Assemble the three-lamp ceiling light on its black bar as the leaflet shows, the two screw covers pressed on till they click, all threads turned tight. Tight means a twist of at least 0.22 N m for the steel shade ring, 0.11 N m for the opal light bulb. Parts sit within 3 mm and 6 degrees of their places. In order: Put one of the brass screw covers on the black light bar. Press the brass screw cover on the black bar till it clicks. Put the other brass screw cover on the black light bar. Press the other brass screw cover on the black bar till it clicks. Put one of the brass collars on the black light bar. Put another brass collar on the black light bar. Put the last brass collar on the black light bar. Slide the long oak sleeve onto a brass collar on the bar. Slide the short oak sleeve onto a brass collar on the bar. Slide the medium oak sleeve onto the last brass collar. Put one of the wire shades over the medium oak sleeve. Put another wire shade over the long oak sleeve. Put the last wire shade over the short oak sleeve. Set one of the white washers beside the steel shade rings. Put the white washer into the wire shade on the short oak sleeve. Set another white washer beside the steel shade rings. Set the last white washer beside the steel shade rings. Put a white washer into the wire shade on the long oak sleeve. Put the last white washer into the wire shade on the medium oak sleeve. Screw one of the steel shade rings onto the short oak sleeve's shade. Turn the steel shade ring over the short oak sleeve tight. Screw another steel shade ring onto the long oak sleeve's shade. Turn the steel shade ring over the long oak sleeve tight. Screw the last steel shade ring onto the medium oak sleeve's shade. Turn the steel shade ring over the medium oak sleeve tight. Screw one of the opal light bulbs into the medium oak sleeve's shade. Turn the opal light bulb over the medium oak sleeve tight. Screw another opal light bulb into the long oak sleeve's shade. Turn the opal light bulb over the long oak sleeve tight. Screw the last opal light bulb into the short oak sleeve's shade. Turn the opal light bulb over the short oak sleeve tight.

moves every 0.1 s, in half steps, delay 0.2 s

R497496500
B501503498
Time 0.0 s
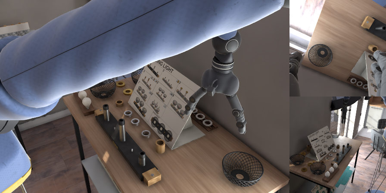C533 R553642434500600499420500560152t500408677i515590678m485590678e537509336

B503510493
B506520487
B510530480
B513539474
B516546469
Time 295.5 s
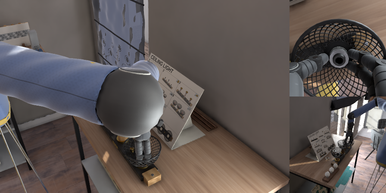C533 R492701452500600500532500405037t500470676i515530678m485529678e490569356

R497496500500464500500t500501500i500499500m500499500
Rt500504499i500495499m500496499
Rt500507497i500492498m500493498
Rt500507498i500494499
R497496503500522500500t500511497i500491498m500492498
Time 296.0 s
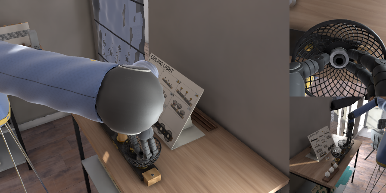C533 R492701452500600500561500421033t500472676i515529678m485527678e490568356

R497496503500560500500t500514495i500489497m500490497
R497496503500584500500t500514495m500489497e499508498
R498496501500592500500t500516494i500487496m500487496
R498496501500594500500t500517494i500485496m500486496e498506494
R498496501500592500500t500518494m500485496
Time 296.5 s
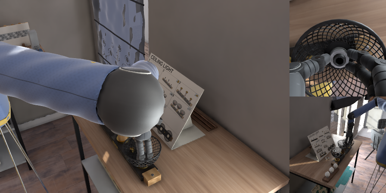C533 R492701453500600500509500400032t500473676i515528678m485527678e490570356

R498496501500592500500t500519493i500484496
R498496501500592500500
R498496501502592499500
R497496503502592499500
R496498501501594502500
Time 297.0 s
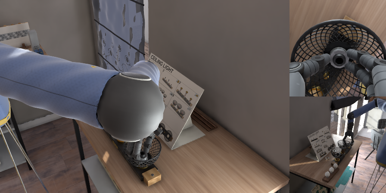C533 R493701453500600500429500430031t500473676i515528678m485526678e489572355

R496496501501596502500
R496496501500596500500
R496498501500596500500
R496498501500594500500
R496496501502582499500
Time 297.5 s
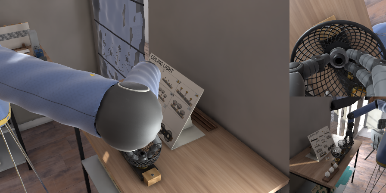C533 R493701452500600500401500513031t500473676i515527678m485525678e489576353

R496496501502564499500e501478502
R494496502500552500500
R495496504500548500500
R495496504501550502500
R496496501500550500500
